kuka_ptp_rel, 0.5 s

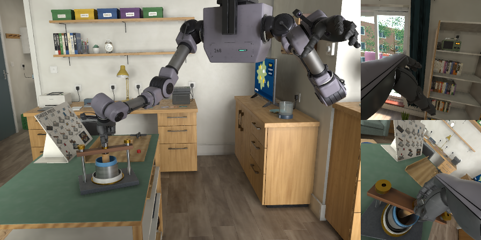R joints 39 7 45 -22 -110 131, 510 -427 191, -1 -1 -100, -75 -66 1, 21, tips 15 29 123, 22 64 125, 5 66 125, -12 43 55, -28 40 51. L joints 19 38 126 2 -74 80, 566 430 599, 79 -15 -59, -46 -78 -42, 96, tips 15 12 123, 26 -105 124, 5 -106 125, -16 -106 122, -40 -102 103. Torso joints 803. Base. Camera 1455 510 607, -84 -48 -24, -49 87 -2

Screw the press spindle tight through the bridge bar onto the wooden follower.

R: PTP_REL {A1 -14.75, A2 -1.08, A3 23.21, A4 -9.22, A5 13.30, A6 -36.21}
R: GRIP(30.3)
R: SET_thumb({thumb_x -0.1, thumb_y -10.3, thumb_z 1.4})
R: SET_index({index_x 0.2, index_y 7.0, index_z 0.7})
R: SET_middle({middle_x 0.0, middle_y 7.2, middle_z 0.8})
R: SET_ring({ring_x 0.0, ring_y -0.5, ring_z 1.5})
R: SET_little({little_x -0.1, little_y -0.5, little_z 1.0})
L: PTP_REL {A1 0.13, A2 -0.13, A3 -0.05, A4 -0.03, A5 -0.03, A6 -0.12}
